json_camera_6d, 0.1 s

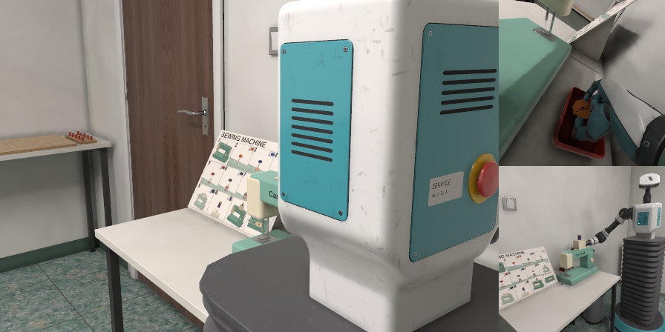R 280 241 1283, -22 93 30, -54 -37 75, 22, tips 17 21 106, 17 72 108, 7 44 64, -10 42 57, -22 41 52. Base. Camera 559, 1 -97 -24
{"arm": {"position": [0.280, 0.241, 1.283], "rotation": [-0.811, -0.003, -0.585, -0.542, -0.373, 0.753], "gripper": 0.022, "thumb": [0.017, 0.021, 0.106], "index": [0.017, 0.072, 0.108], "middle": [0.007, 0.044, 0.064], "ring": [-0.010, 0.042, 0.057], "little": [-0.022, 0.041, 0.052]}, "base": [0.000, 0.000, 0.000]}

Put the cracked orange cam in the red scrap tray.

{"arm": {"position": [0.280, 0.247, 1.284], "rotation": [-0.816, 0.005, -0.578, -0.538, -0.374, 0.755], "gripper": 0.007, "thumb": [0.017, 0.025, 0.105], "index": [0.018, 0.068, 0.107], "middle": [0.007, 0.044, 0.064], "ring": [-0.010, 0.042, 0.057], "little": [-0.022, 0.041, 0.052]}, "base": [0.000, 0.000, 0.000]}
